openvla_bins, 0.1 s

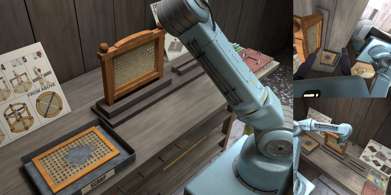R 165 -277 992, -2 78 62, 96 18 -20, 72. Base. Camera 779, 0 -78 -63

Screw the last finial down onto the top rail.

done
